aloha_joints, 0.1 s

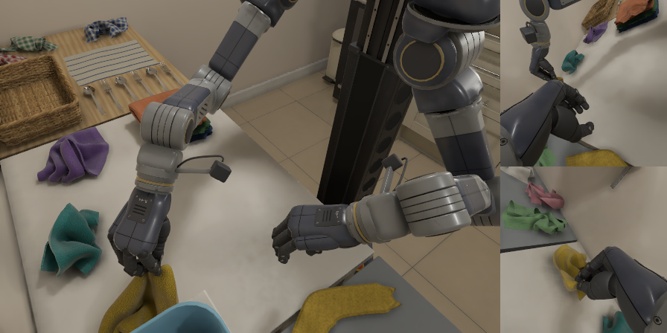R joints -14 55 -37 63 22 -64 12, 594 150 910, 11 8 -99, 79 59 14, 0, tips 13 41 124, 22 50 126, 1 51 125, -12 47 122, -27 49 109. L joints 99 36 -75 118 77 -89 -42, 367 257 914, 10 -12 -99, -64 75 -16, 24, tips 15 -27 124, 21 -66 126, 4 -66 125, -12 -67 121, -27 -69 109. Torso joints 557. Base. Camera 604 459 1415, -39 -59 -71, -83 55 0
[1.726, 0.632, -1.304, 2.066, 1.338, -1.555, -0.737, 0.25, 0.015, -0.027, 0.124, 0.021, -0.066, 0.126, 0.004, -0.066, 0.125, -0.012, -0.067, 0.121, -0.027, -0.069, 0.109, -0.248, 0.951, -0.647, 1.098, 0.377, -1.121, 0.217, 0.00, 0.013, 0.041, 0.124, 0.022, 0.050, 0.126, 0.001, 0.051, 0.125, -0.012, 0.047, 0.122, -0.027, 0.049, 0.109, 0.557, 0.000, 0.000, 0.000]

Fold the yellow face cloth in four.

[1.728, 0.635, -1.286, 2.052, 1.385, -1.566, -0.781, 0.25, 0.015, -0.027, 0.124, 0.021, -0.066, 0.126, 0.004, -0.066, 0.125, -0.012, -0.067, 0.121, -0.027, -0.069, 0.109, -0.223, 0.943, -0.640, 1.214, 0.365, -1.196, 0.237, 0.00, 0.022, 0.086, 0.097, 0.017, 0.024, 0.111, 0.005, 0.038, 0.118, -0.012, 0.047, 0.122, -0.027, 0.049, 0.109, 0.558, 0.000, 0.000, 0.000]
